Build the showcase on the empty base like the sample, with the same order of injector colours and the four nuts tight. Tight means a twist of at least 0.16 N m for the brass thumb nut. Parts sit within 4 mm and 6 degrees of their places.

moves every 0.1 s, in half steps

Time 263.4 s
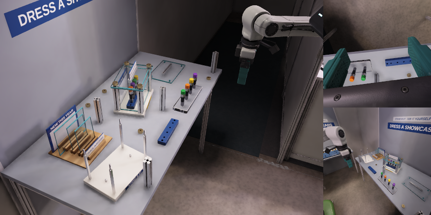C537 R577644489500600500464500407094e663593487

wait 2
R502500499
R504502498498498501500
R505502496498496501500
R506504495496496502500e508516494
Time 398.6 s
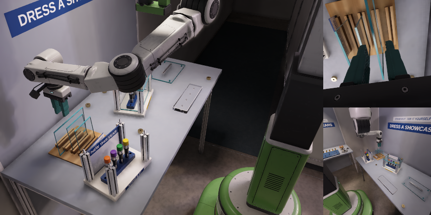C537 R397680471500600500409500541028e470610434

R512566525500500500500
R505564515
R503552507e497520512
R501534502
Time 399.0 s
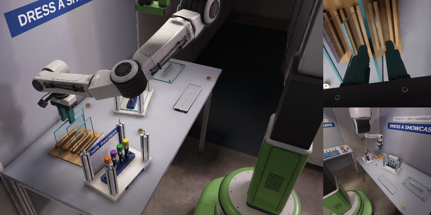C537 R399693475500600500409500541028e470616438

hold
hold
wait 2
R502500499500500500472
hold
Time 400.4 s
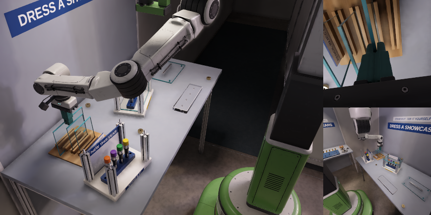C537 R399695475500600500409500541003e470617438

R500440500
R502414499
R504398498
R508392494e501446475
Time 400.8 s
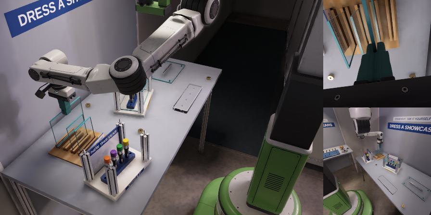C537 R399678475500600500409500541003e471610434

R514392491e505442473
R524398484500502500500e516446468
R539408475e529456464
R558428459502504499500e553464453
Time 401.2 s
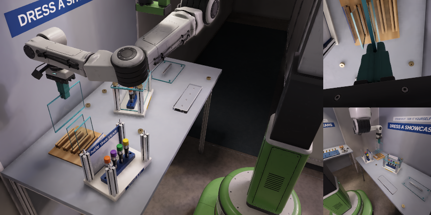C537 R404657471499600500409500542003e474599427

R573448449502504499500e571476448
R583468442499504498500
R589480440499506498500
R589488440500506500500
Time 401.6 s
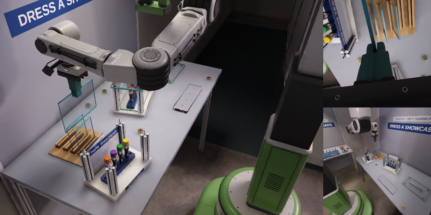C537 R421649459500600500411500545003e491595416

R590488439500506500500e602494462
R589488440501506497500e602490469
R589488440501506497500e606494476
R589488440e607490482
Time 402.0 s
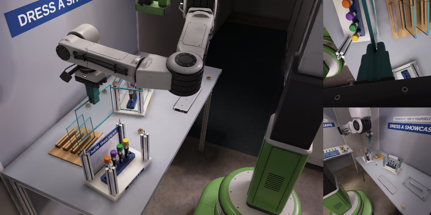C537 R440646446500600500413500549003e514594409

R589488440500504500500
R588486438500506500500
R587490441500506500500
R577510448499504498500
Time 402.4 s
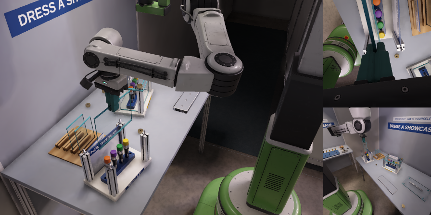C537 R459644433499600500415499552003e537593408

R562534457499504498500
R535548476
R514548491e521520508
R502532499
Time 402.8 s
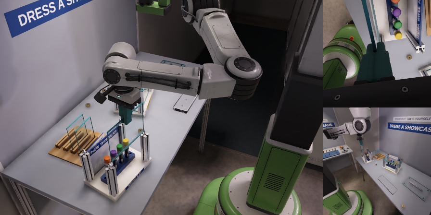C537 R467653427500600500416500554003e548597411

hold
hold
hold
R500500500
R501506502
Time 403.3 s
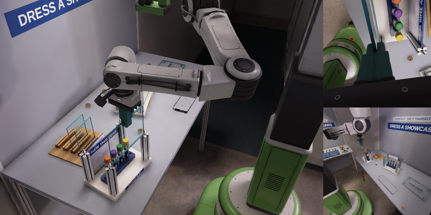C537 R467655427500600500416500554003e548598411

R501510502501500502500
R500508500
R500508500
R500508500
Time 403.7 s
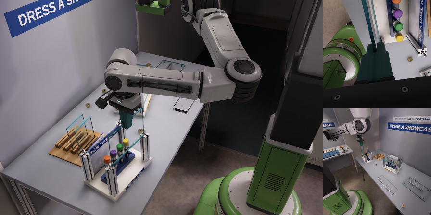C537 R467657427500600500416500554003e549599411

R500508500
R500508500
R500506500
hold
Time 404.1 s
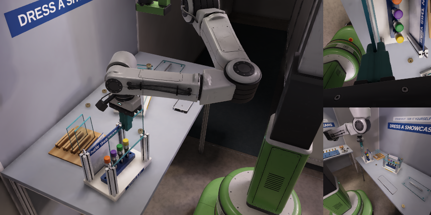C537 R467659427499600500416499554003e549601411

hold
R500520500
R500542500
R501560502
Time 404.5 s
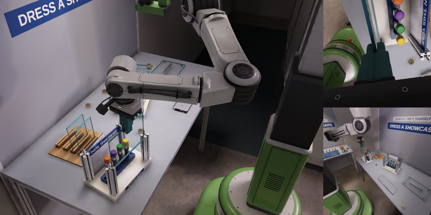C537 R467663427500600500416499554003e549603412

R501568502
R500574500
R500574500
R500570500
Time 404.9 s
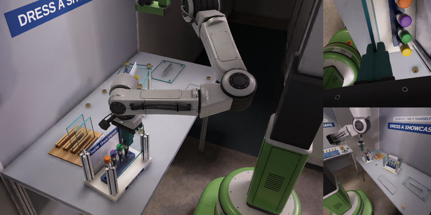C537 R467679427499600500416499554003e549611415

R500564500
R500552500
R501538502
R500522500
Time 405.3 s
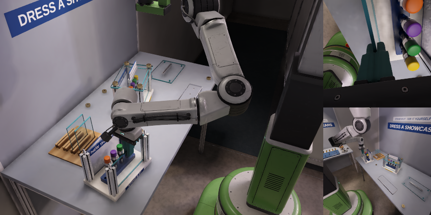C537 R467690427499600500416499554003e548617417

R500510500
hold
hold
hold
R502498499500500500525
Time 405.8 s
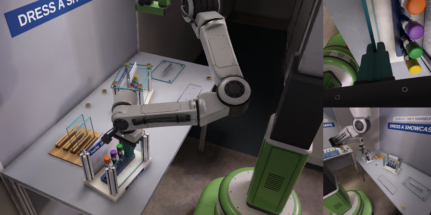C537 R467692427499600500416499554003e548618418

hold
hold
R500500500
hold
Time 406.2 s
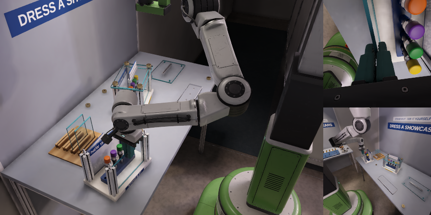C537 R467692427499600500415499553012e548618418

hold
hold
hold
R500484500
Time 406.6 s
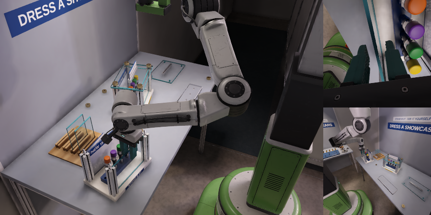C537 R467692427500600500416500554028e548618418

R500456500
R488436508500498500500
R464432522
R439444538500496500500
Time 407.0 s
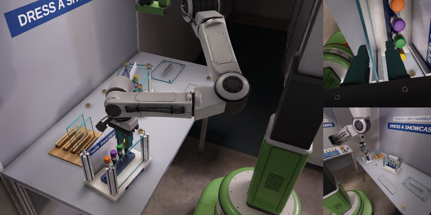C537 R462679430499600500415499553028e545613415

R421466547499494498500
R411482554500494500500
R407488556500494500500
R407488556500494500500
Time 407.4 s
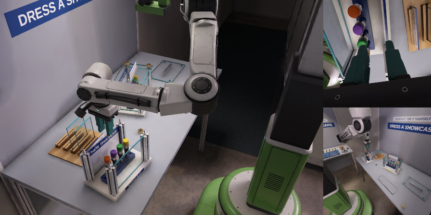C537 R443675442500600500413500549028e524614414

R407488556500494500500e391496513
R407488556500494500500
R406486554500494500500
R409488555501494502500
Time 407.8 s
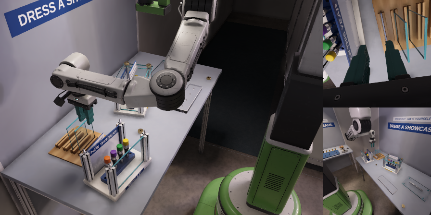C537 R423672454501600500410501545028e500613418

R409488555501494502500
R415488550498494501500
R427490542498494501500
R451492528e452490525
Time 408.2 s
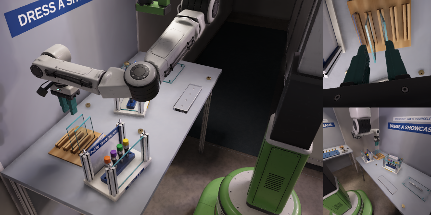C537 R406670464501600500409501541028e482611427

R479496512e480492510
R496498502e497494499
hold
hold
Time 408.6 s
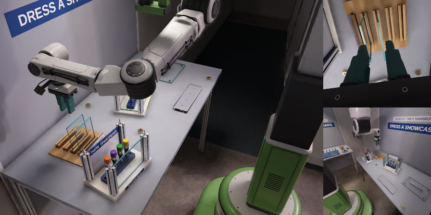C537 R405670464500600500409500541028e479610428

R504520509
R509542518
R512560525
R513566527
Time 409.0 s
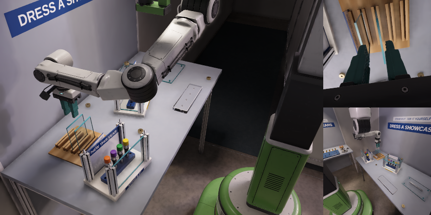C537 R407679468500600500409500541028e480615429

R508570521
R506570513
R503558505
R501542502
